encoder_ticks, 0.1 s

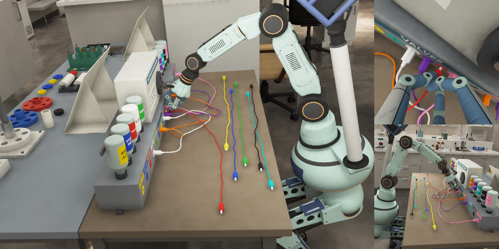R joints 21 6 105 16 25 64, 553 -187 60, 50 -15 -85, -12 -99 10, 5, tips 0 -7 144, -10 -6 127, -5 12 149. Torso joints 12. Base. Camera 560 1313 767, -4 -88 -47, -99 9 -9
2290,2112,3247,2226,2331,2773,5,0,-7,144,-10,-6,127,-5,12,149,12,0,0,2048

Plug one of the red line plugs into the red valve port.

2302,2113,3257,2305,2312,2666,0,0,5,136,-10,-6,127,4,-4,142,12,0,0,2048
